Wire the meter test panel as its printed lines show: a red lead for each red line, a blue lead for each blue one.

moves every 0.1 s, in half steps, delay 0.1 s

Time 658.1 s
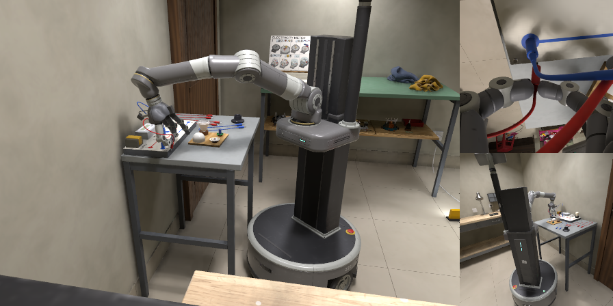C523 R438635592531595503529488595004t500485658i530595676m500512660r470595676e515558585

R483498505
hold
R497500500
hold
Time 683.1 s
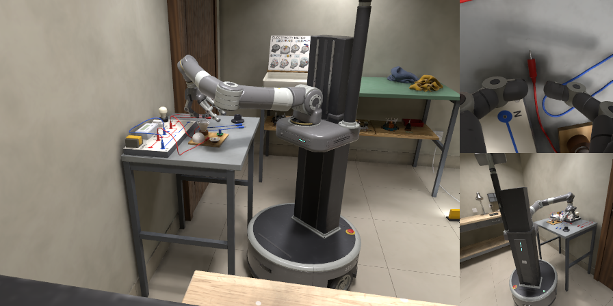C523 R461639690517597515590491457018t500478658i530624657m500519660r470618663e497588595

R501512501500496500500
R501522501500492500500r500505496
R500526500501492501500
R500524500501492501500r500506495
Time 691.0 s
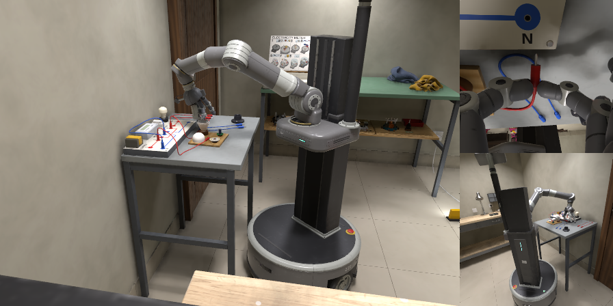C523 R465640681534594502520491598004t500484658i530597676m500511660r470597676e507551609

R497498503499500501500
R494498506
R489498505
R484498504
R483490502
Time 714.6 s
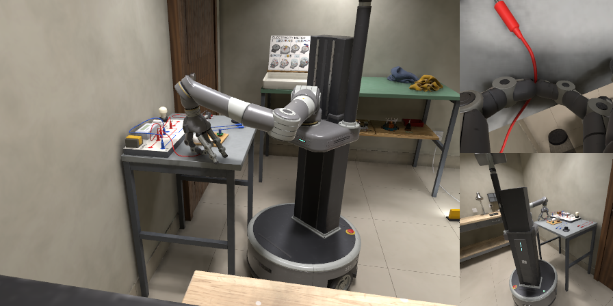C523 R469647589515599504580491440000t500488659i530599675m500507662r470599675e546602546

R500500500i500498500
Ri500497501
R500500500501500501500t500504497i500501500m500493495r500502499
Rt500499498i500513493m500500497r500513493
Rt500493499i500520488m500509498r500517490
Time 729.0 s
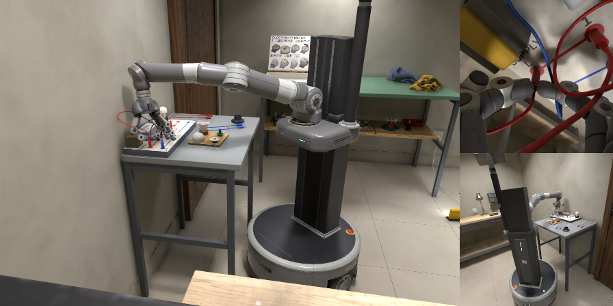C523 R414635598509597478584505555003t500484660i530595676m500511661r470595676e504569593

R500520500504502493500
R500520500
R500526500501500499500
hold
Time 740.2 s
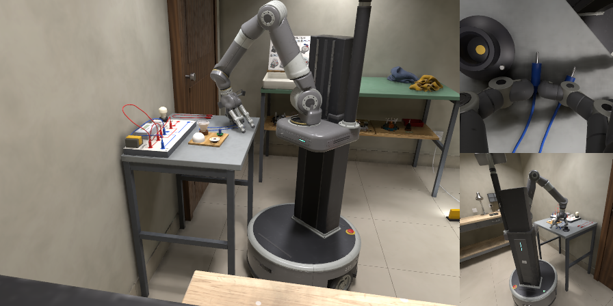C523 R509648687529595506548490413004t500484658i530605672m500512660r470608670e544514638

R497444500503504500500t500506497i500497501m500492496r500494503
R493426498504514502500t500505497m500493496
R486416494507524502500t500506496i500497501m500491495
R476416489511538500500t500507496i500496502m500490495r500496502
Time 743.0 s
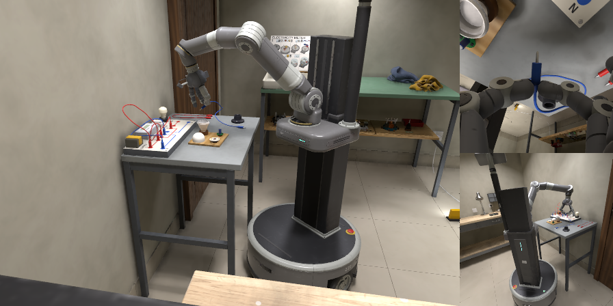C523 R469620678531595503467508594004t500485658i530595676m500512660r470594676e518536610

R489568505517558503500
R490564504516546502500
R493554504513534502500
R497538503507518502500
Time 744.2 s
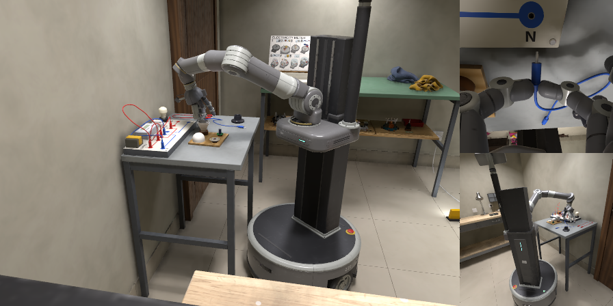C523 R465640680530595502520491598004t500485658i530594677m500512661r470594677e506555604

R489498503m500487493
R484498504
R483490502
R483484502
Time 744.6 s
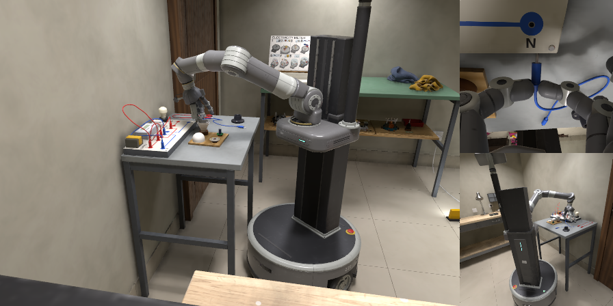C523 R463640680531595502520491598004t500485658i530595676m500512661r470595676e505556605

R480482502501498501500
R476484504
R474488505
R474492505
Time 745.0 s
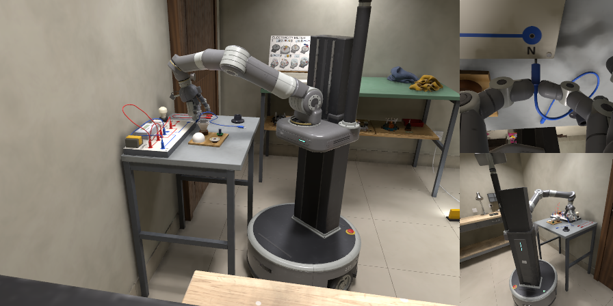C523 R458636681530595503520491598004t500485658i530595676m500512661r470595676e504556608

R479496504
R484498504
hold
R497500500
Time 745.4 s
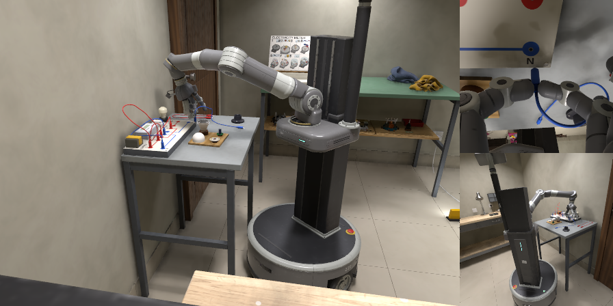C523 R453635682530595503519491598004t500485658i530595676m500512661r470595676e502557611

hold
hold
R503496500
R506490497
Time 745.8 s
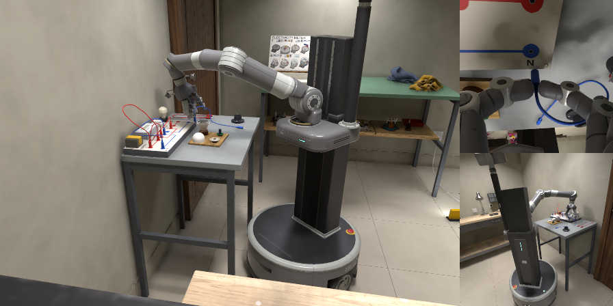C523 R453635682530595503519491598004t500485658i530595676m500512661r470595676e502557611

R504486499
R500484500500502500500
R493476501497506503500
R486468502497512506500
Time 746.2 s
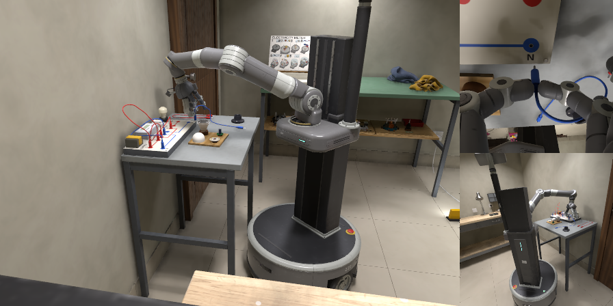C523 R454632682530595503520491598004t500485658i530595676m500512661r470595676e503555611

R476474504496522510500
R469488502494528511500
R470502503493526510500t500508496m500487492e487514518
R477512502494520508500t500509495m500485491
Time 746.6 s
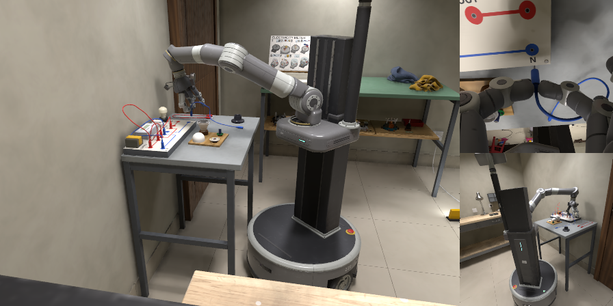C523 R448627682524597496535496594004t500485658i530595676m500512661r470595676e503554616

R487516501497512506500i500499501m500486491r500499501
R496512501t500507496m500488493
R500508500
hold
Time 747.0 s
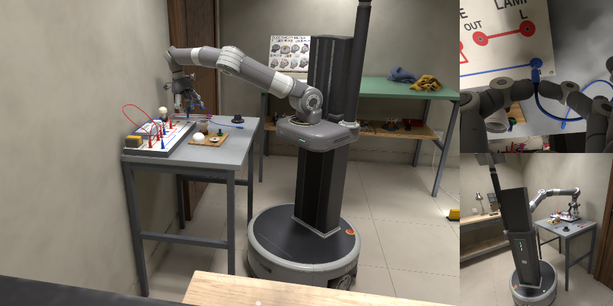C523 R445630683519598491544500590004t500485658i530595676m500512661r470595676e500557618

hold
hold
hold
R500502500503502497500t500508495i500501499m500486491r500501499
R501504499504502493500t500509495m500485490
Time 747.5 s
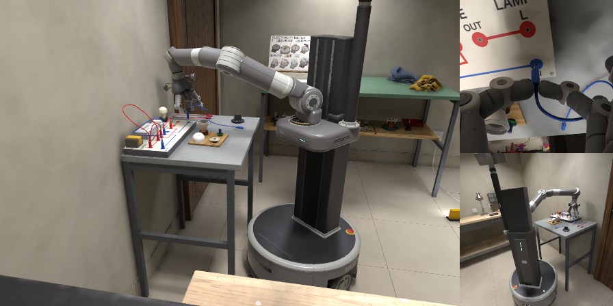C523 R445630683519598491545499590004t500485658i530594677m500512661r470594677e500557618

R500504497504500490500t500510494m500484490
R500504500504500493500
R501508501
R500510500501500499500
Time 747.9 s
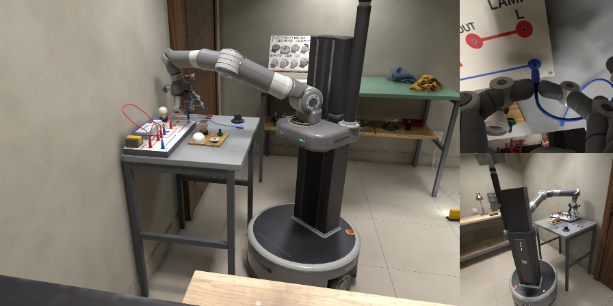C523 R445632683524597494545494589004t500485658i530595676m500512661r470595676e499559618

R499510499
R500508500
hold
R500504500t500512493m500481488
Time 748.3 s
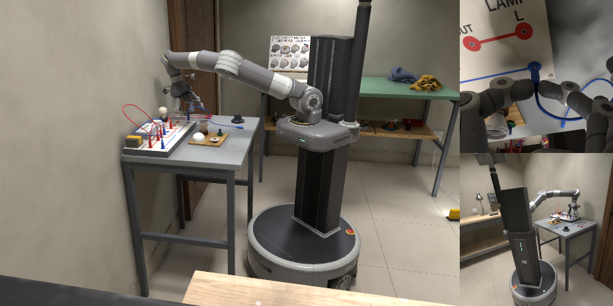C523 R445633683525597495545493589004t500485658i530595676m500512661r470595676e499561617

Rt500514492m500478486
Rt500516490m500476483
R500504500t500518488m500472479
R500508500497500500500t500520487m500469477
R500514500494500503500
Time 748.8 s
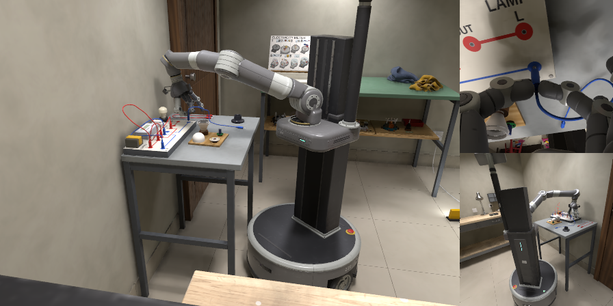C523 R445633682525597494545494589004t500485658i530595676m500512661r470595676e498561618

R500518500494500503500
R500516500494500503500
R500520500494500503500
R503524500496500501500
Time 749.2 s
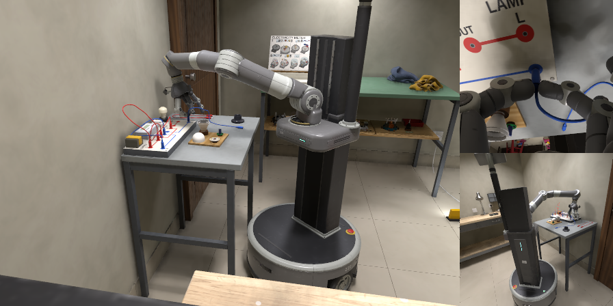C523 R445635683523597491545498589004t500486658i530595676m500513661r470595676e498560619

R501524499
R501522499
R503518500
hold
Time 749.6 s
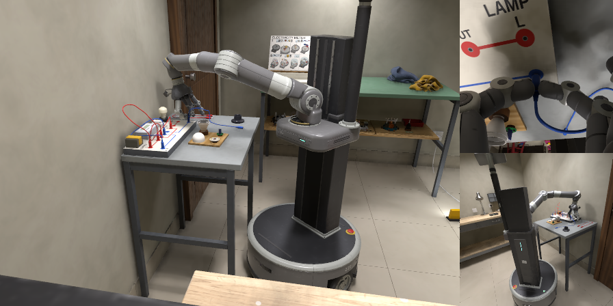C523 R445638683522597489545500589004t500486658i530595676m500513661r470595676e498561619

hold
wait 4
R501506499
Rt500517489m500472481
R501504499t500508496m500487494
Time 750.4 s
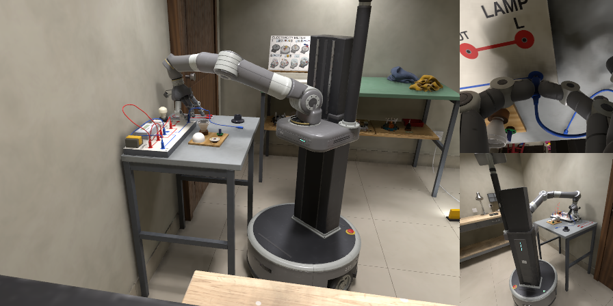C523 R445638683522597489545500589004t500486658i530595676m500512661r470595676e498562619

R499502499t500499500m500500501
R497502500t500498500m500502500
R499502499t500496500m500503500
R501494499501500501500t500495500m500505500
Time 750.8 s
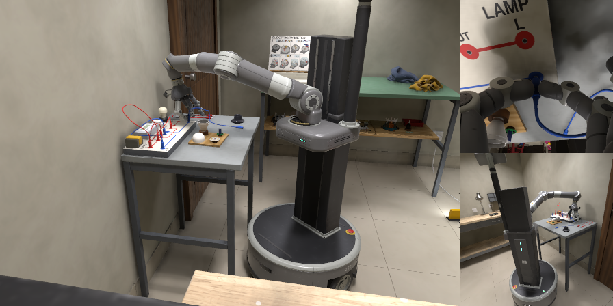C523 R445638683522597489545499589005t500485658i530595676m500513661r470595676e498562620

R503486500501500504500t500494500i500512494m500507500r500512494
R503480500501500504500i500517491m500505499r500520489
R503480500501500504500i500517490m500502499
R503488500i500516489r500515490
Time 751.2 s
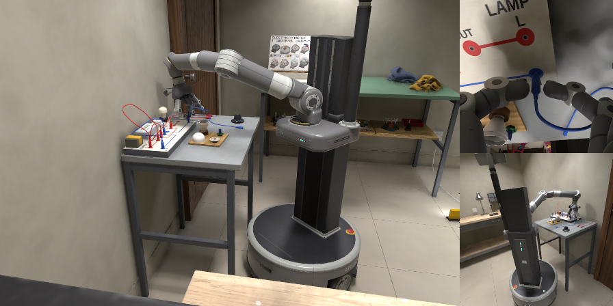C523 R445636683520597490545500589017t500479658i530605671m500519661r470606671e499560618

R501496499501498501500i500513490r500512491
R500500500i500509493
R500500500500500500500i500505496r500505496
Rt500503500i500503498m500497500
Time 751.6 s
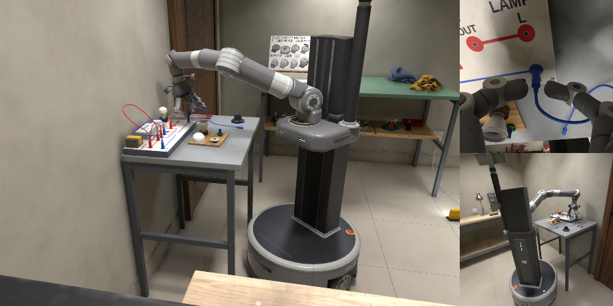C523 R445634682519598491544500590019t500478658i530622659m500520660r470623659e500558617

R501500501t500505500m500495500
R503500500t500505500m500495500
Rt500504500m500495500
Rt500504500m500495500
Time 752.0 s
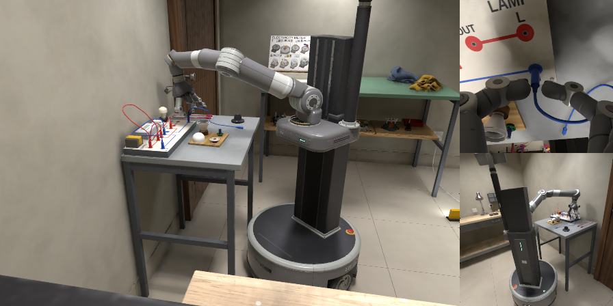C523 R446634683519598491545500589011t500482658i530624658m500516660r470624658e500558617

Rt500504500m500495500
Rt500504500m500495500
Rt500501498m500497498
Rt500508494i500499501m500485490r500498501
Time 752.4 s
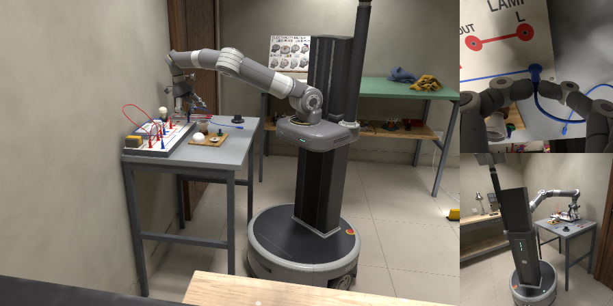C523 R446634683519598491545500589004t500485659i530623658m500512661r470623658e500558617

Rt500515489i500495504m500475481r500495504
Rt500519487i500492507m500470477r500492506
Ri500492507r500493505
Rt500520486i500492506m500469476r500496503
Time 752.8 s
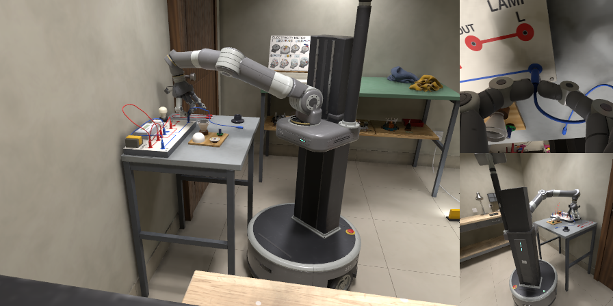C523 R446634683519598491545500589004t500484659i530618662m500511661r470615666e500558617

R501502501i500493505r500499501
R501508501i500495503
R500512500
R500516500
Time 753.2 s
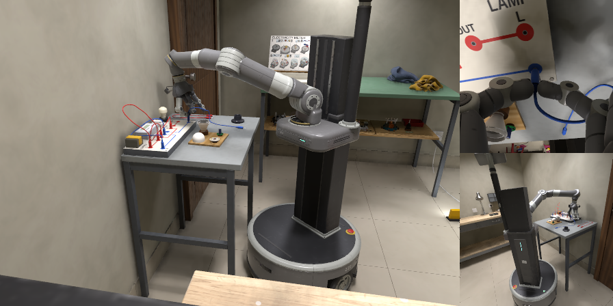C523 R446634683519598491545500589004t500485659i530606671m500511661r470609670e500558617

R500520500r500499500
R500524500e494518494
R501528499e493520493
R501528499m500469477r500495503
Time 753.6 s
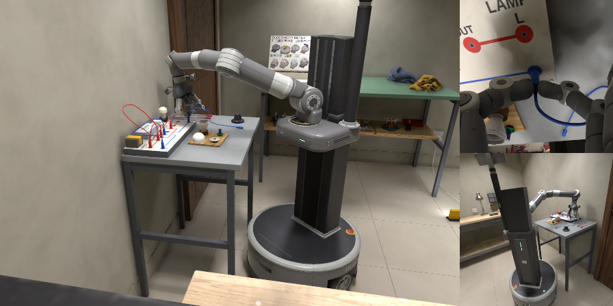C523 R446635683518598491545500589004t500485658i530602674m500512660r470607670e499559617

Rr500493504
R503522500
hold
Ri500506496r500497501
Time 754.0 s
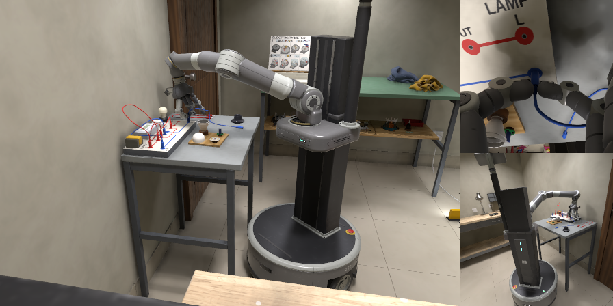C523 R445636683518598491545500589004t500484658i530602674m500511660r470601674e499560617

Rt500519487m500470479r500497501
R500514500t500510495i500503499m500484492r500499500
R499504499500500500500t500499500i500499500m500499500r500502499
R499500499t500498500i500499501m500501500
Rt500497500i500496502m500503500
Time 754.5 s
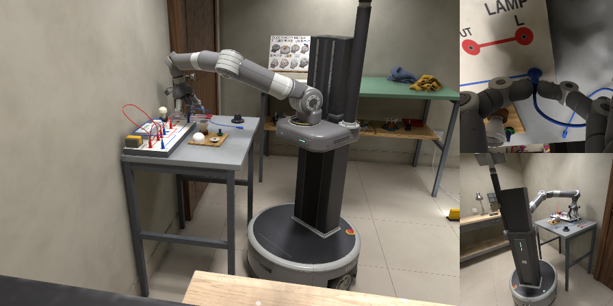C523 R445636683518598491545500590004t500484658i530602674m500511660r470599674e499560617

R500494500t500496500m500505500r500501500
R500486500t500495500i500507496m500508500r500509495
R500470500t500497500i500516490m500506500r500516490
R500452500r500515490
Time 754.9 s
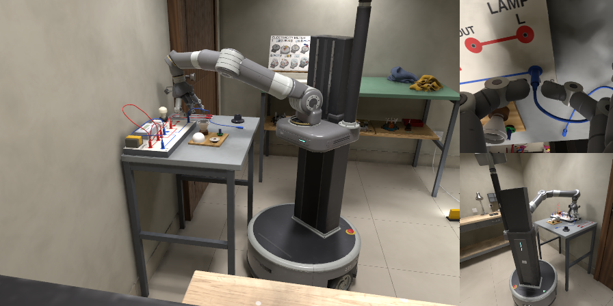C523 R445634683518598491545500589015t500479658i530605672m500517660r470605671e500559617

R500432500i500513489r500513490
R500420500r500509492
R500420500i500509492r500507494
R500430500
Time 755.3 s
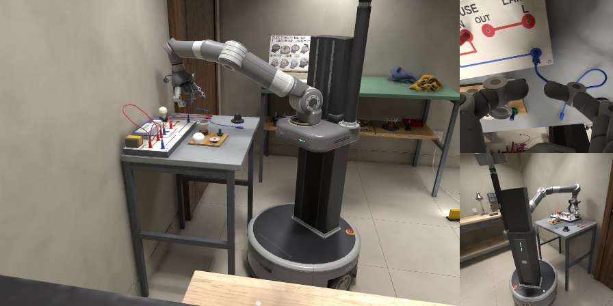C523 R445618683518598491545500589018t500478658i530616665m500519660r470621660e503552620

R504448499497494500500e511478514
R511466500496484501500i500507494e513480507
R520482501494472503500i500507494
R530492497490458504500
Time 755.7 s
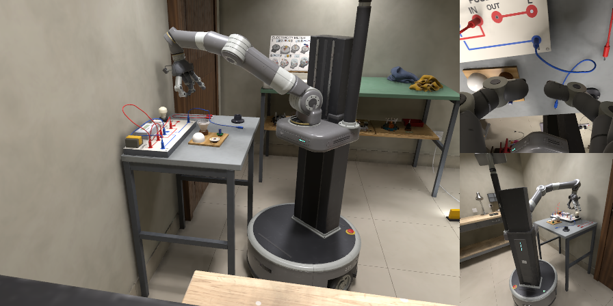C523 R447608683518598491537502593018t500478658i530620662m500519660r470624657e506546622

R538498497489446505500i500504496
R547500497487436507500
R551500496486430508500i500502498
R550498497486430508500
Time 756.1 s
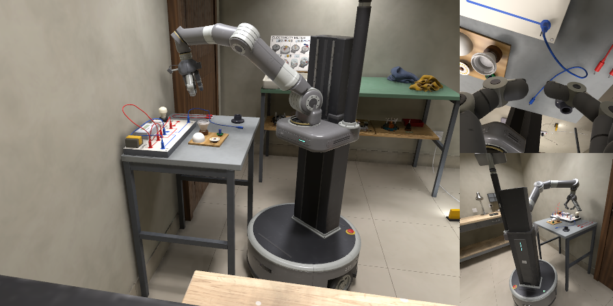C523 R456608682517598489492512599018t500478658i530621660m500519660r470624657e515536622

R550500497486430508500e549454511
R550500497486428508500i500504496e551456513
R551500496486428508500
R550498497486430508500i500504496
